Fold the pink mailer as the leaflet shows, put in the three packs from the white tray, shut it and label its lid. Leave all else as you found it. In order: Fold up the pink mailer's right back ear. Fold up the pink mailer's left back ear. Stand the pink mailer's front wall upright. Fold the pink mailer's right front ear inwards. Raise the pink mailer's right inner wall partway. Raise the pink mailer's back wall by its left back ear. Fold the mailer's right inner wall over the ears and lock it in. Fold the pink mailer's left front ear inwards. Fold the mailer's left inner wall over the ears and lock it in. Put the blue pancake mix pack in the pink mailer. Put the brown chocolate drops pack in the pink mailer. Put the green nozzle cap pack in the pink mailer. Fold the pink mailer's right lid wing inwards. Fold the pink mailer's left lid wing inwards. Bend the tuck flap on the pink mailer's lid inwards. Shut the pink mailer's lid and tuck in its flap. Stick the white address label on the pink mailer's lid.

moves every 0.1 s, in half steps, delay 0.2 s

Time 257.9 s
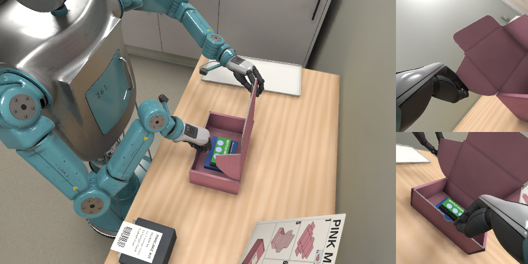C555 R501693372506598516598497483000t513543622i522547624m504552625e428687329 L545678414551570450452572550000t515456624i522447625m504450625e477658515

Rt503511497i498491496 L444498446
R498528498t503512496i498489495 L462500435
R496528500t504513496i497488494 L485500425
Rt503514495i496487494m500495497 L511502426
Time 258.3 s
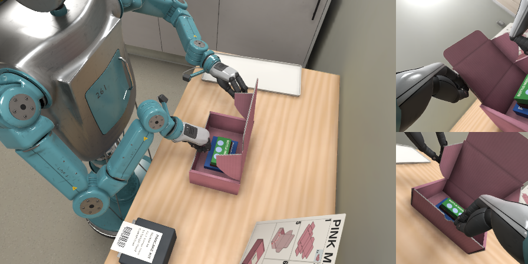C555 R501693372506598516598497483000t513545622i523548625m504552625e428687328 L533677403552569450452572550000t515456624i522447625m504450625e477663510

Rt503511497i494491496m500496498 L532502435
Rt502506499i495493497m500497499 L548504452
Rt503502500i499494498m501498499 L551504464
Rt504502500 L537504481
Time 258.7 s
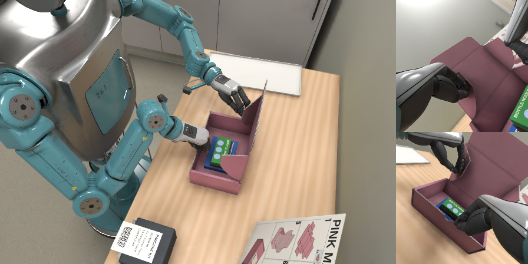C555 R501693373506598517598496483000t512546622i520548625m504553625e428687329 L538677390552569450452572550000t515456624i522447625m504451625e484668497

Rt504503499i499492497 L516502493
Rt503504499m500496498
Rt504505498i498491496
Rt504503499i499493497
Rt504502500
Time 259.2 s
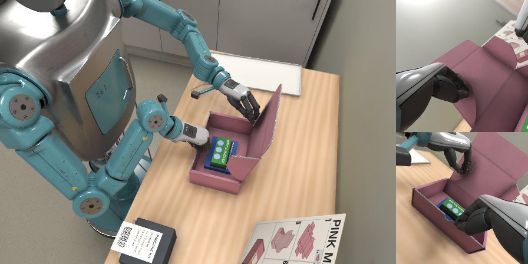C555 R501693373506598517598496483000t512546622i521548625m504553625e428687329 L542677387552569450452572550000t515456624i522446625m504451625e486668494

Rt504503500 Lt500499499
Rt503505499i499491496 Lm500499500
Li499502500
Rt503506498i498489496m500495498
Rt503507498
Rt503508497i498488495 Li500502499
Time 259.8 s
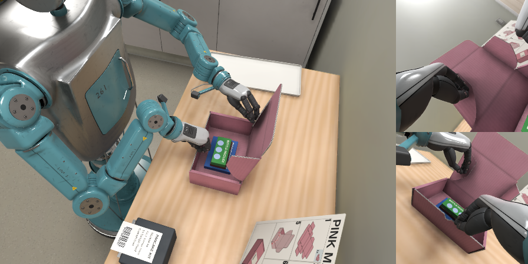C555 R500693372506598516598496483000t513546622i522549625m504553625e428687329 L542677387552569450452572550000t515457623i521447625m504451625e486668494

Rt504509497i498488495m501494498
Rt504510496i497487494m501494497
Rt503511496
Rt505512496i499486494m501493497
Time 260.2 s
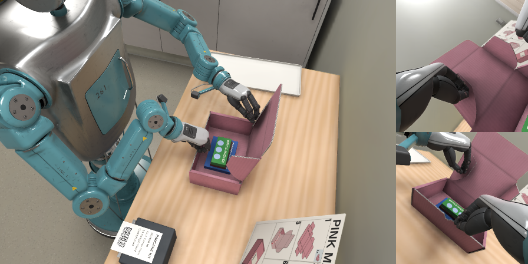C555 R500693373506598517598496483000t512547622i521549625m504553626e428687329 L542677388552569450452572550000t515457623i521447625m504451625e486668494

Rt507513495i502486494
Rt507514494i502485493m501492496 L498502500
Rt507515494i501485493 L478502509e491498518
Rt506516493i500484492 L457500522e481498531
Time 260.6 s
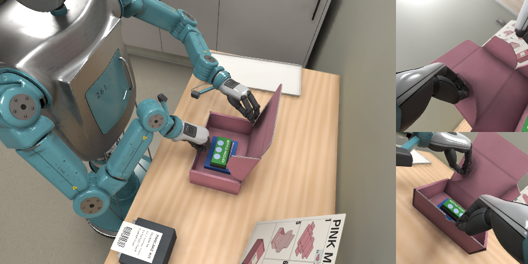C555 R501693373506598517598496483000t511547622i519548625m505554626e428687329 L541677388552569450452572550000t515457623i521447625m504451625e486668494

R500528496t505517493i498483492m500491496 L451500538t500498500e472496547
R502528498t505518492i497482491 L456500550e468488555
Rt505519491i498481491m500491495 L468500559m500501500
Rt505520491 L476500565t500498499
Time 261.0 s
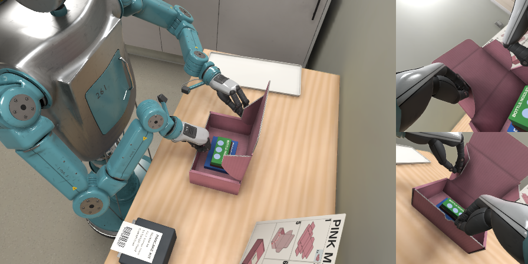C555 R501693372506598517598497483000t513546622i521549625m504553626e428687329 L532677395552569450452572550000t515457624i521447625m504450625e480667503

Rt505521490i497480490m500491495 L484502567
Rt506522490 L488502564
Rt506523489i497479490m501490495 L493502540
Rt506524488i497479489 L500502514
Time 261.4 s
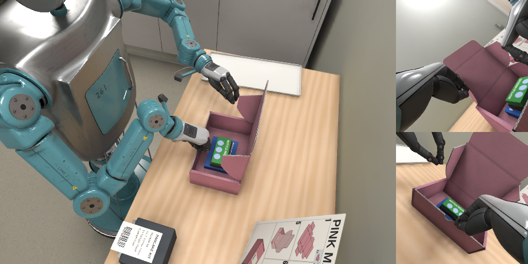C555 R501693373506598517598497483000t512546622i521548625m503553625e428687329 L527677408552569450452572550000t515457623i521447625m504451625e474662514

hold
R500530496t506523488i497482490
Rt506519491i497485492m501493496
Rt505514494i498488494m501494497
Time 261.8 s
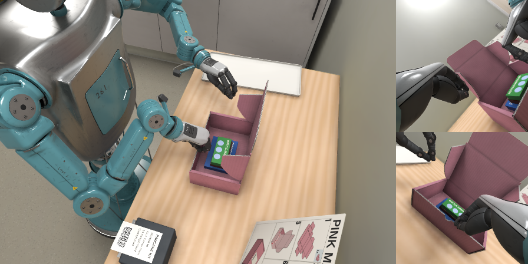C555 R501692373506598517598496483000t512546622i521546624m504552625e428687329 L527676411552569450452572550000t515457623i521447625m504451625e471659518

Rt504509497i498491496m501496498
Rt504504499i499495498m500498499 L506504496
Rt504502500i500496498m500498499
hold
hold
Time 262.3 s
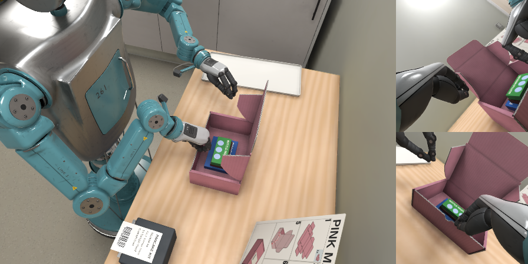C555 R501692373507598517598496483000t512546622i521547625m504553626e428687329 L527677411552569450452572550000t515457623i521447625m504451625e471659518

R502498498498500502500e510494494 L502506496502494514500
R508464498496500500500t503498500i499499499m500501499e541476483 L500512494501488528500t500503500i500498500m500495500
R528430499490504490500t503488502i501511502m500509500e569456478 L496514492503484532500t500515502i500487501m500484502
R542414501485508481500t503481502i500519501m500515501e583442483 L492514494503484532500t500523502i500482501m500473503
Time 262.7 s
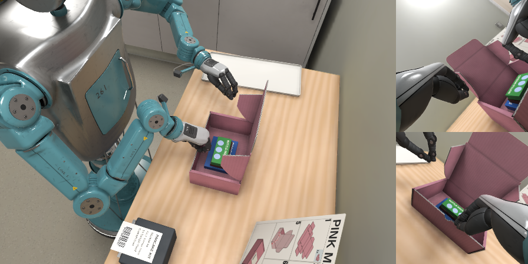C555 R501691372506599516598497483000t512545623i521547624m504553626e432685327 L527678411548573452446568549000t515457623i521447625m504451625e474659517

R552412504483508477500t503480502m500514500e587430481 L494514494503484532500t500522501i500481500m500482500
R554414502483510477500i499513500e585418475 L496516494501486534500i500487499m500487498
R554414500483510477500e581410479 L496514494501486534500
R554414502485510477500e566420494 L496514494503484532500
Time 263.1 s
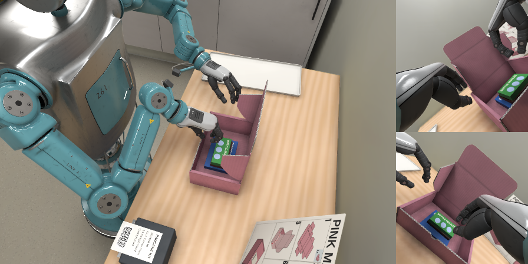C555 R511674372519598505596482479024t515528624i521565625m504568626e450671323 L525681410535584458426552542036t515479625i522428626m504427627e478660512

R552412502487508480500e554434512 L496514494503484532500
R550412498489506484500e545442518 L496516494503484532500
R546410494492504490500e542430507 L496516494503484532500
R544410492494502494500e538408491 L496514494503486532500
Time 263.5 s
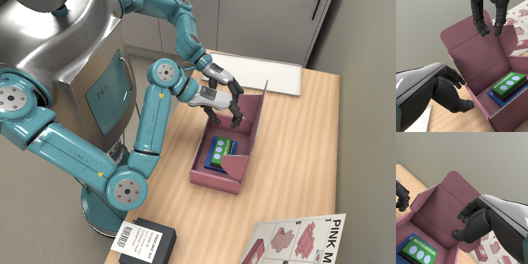C555 R522655372534594492590465475030t515524624i521569626m504569625e462655324 L524684408518591462411532534044t515483625i522423625m504423625e483662506

R546416488e531394479 L496516494503486534500
R549430486500500500500e521398475 L496520494503486532500
R555464484502500504500e511420478 L496524496501488524500
R553496484504500506500e503448484 L498528498502492514500
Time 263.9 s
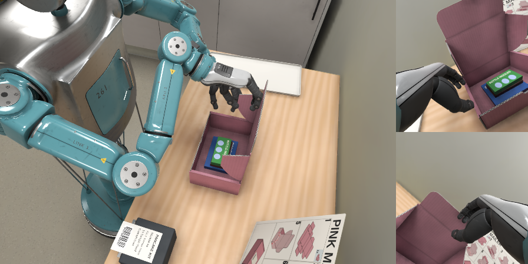C555 R532637370537592488589461475030t515524624i521569626m504569625e469635321 L522688407499594465403509524044t515483625i522423625m504423625e486663500

R534508489e498476490 L500530500500496508500
L500526500
L498526500
hold
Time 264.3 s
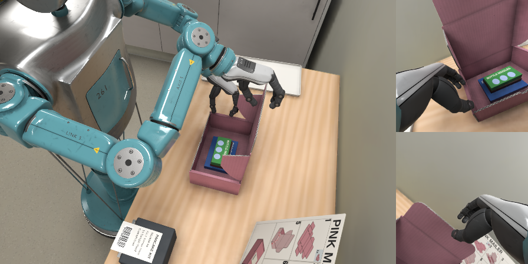C555 R541634367534593489590464474030t515524624i521569626m504569625e470627319 L522692407492593464402499519045t515483625i522423625m504423625e486664499

Lt499501500
hold
hold
R502524500t500505500i500493500m500495500 Lt498500500
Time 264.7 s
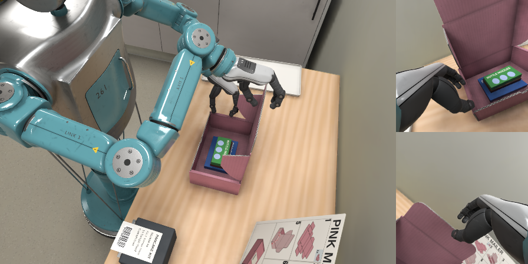C555 R541635367534593489590464474030t515524624i521569626m504569625e469628319 L522692407491593464402498520045t516483624i522423625m504423625e486664499

R502548500
R502562498500500498500t500505500i500493500m500495500
R500564498t500504500m500495500 Lt497500501
R498566500498500494500i500496499m500499500
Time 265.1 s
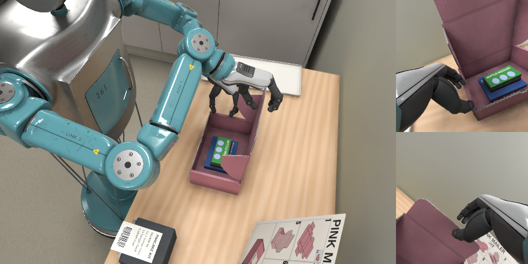C555 R541641367535593490590464474021t515528624i521564626m504565625e468633318 L522692407491593464402498520045t516483624i522423625m504423625e486664499

R496562502496500490500t501512497i500491497m501496499e484534487
R492542502493500480500t500501500i500499500m500499500
R490520502491500470500t500499500i500503500m500499500
R492512502491500466500t500496501i500506501
